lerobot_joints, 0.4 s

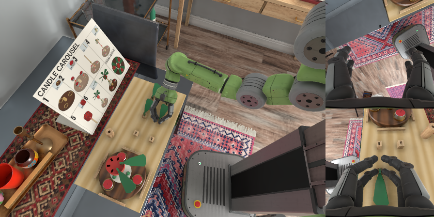R joints 24 -26 56 54 82 -115 27, 440 -169 67, 18 68 -71, 97 -25 0, 6, tips 18 -11 147, 18 11 147, -18 12 147, -18 -12 147. L joints 17 -34 80 68 119 151 154, 418 298 201, 3 -1 -100, -60 -80 -1, 126, tips 18 74 147, 18 -74 147, -18 -74 147, -18 74 147. Torso joints 754. Base. Camera 405 187 894, 3 -44 -90, -99 -13 4
{"right_j1.pos": 24.4, "right_j2.pos": -25.6, "right_j3.pos": 56.3, "right_j4.pos": 54.5, "right_j5.pos": 82.1, "right_j6.pos": -114.6, "right_j7.pos": 27.2, "right_grip.pos": 5, "right_thumb_x.pos": 18.4, "right_thumb_y.pos": -10.9, "right_thumb_z.pos": 146.6, "right_index_x.pos": 18.4, "right_index_y.pos": 11.0, "right_index_z.pos": 146.8, "right_middle_x.pos": -18.4, "right_middle_y.pos": 11.8, "right_middle_z.pos": 146.7, "right_ring_x.pos": -18.4, "right_ring_y.pos": -11.6, "right_ring_z.pos": 146.9, "left_j1.pos": 17.2, "left_j2.pos": -33.5, "left_j3.pos": 80.3, "left_j4.pos": 68.3, "left_j5.pos": 118.6, "left_j6.pos": 150.7, "left_j7.pos": 153.9, "left_grip.pos": 100, "left_thumb_x.pos": 18.4, "left_thumb_y.pos": 74.0, "left_thumb_z.pos": 146.6, "left_index_x.pos": 18.4, "left_index_y.pos": -74.1, "left_index_z.pos": 146.5, "left_middle_x.pos": -18.4, "left_middle_y.pos": -74.1, "left_middle_z.pos": 146.5, "left_ring_x.pos": -18.4, "left_ring_y.pos": 74.1, "left_ring_z.pos": 146.5, "t1.pos": 754.4, "forward.pos": 0.0, "left.pos": 0.0, "turn_left.pos": 0.0}

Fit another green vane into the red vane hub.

{"right_j1.pos": 24.5, "right_j2.pos": -26.6, "right_j3.pos": 57.7, "right_j4.pos": 55.1, "right_j5.pos": 82.8, "right_j6.pos": -115.8, "right_j7.pos": 28.5, "right_grip.pos": 0, "right_thumb_x.pos": 18.4, "right_thumb_y.pos": -4.8, "right_thumb_z.pos": 144.6, "right_index_x.pos": 18.4, "right_index_y.pos": 1.9, "right_index_z.pos": 143.9, "right_middle_x.pos": -18.4, "right_middle_y.pos": 3.8, "right_middle_z.pos": 144.1, "right_ring_x.pos": -18.4, "right_ring_y.pos": -2.2, "right_ring_z.pos": 144.3, "left_j1.pos": 17.2, "left_j2.pos": -33.5, "left_j3.pos": 80.3, "left_j4.pos": 68.3, "left_j5.pos": 118.6, "left_j6.pos": 150.7, "left_j7.pos": 153.9, "left_grip.pos": 100, "left_thumb_x.pos": 18.4, "left_thumb_y.pos": 74.0, "left_thumb_z.pos": 146.6, "left_index_x.pos": 18.4, "left_index_y.pos": -74.1, "left_index_z.pos": 146.5, "left_middle_x.pos": -18.4, "left_middle_y.pos": -74.1, "left_middle_z.pos": 146.5, "left_ring_x.pos": -18.4, "left_ring_y.pos": 74.1, "left_ring_z.pos": 146.5, "t1.pos": 754.4, "forward.pos": 0.0, "left.pos": 0.0, "turn_left.pos": 0.0}
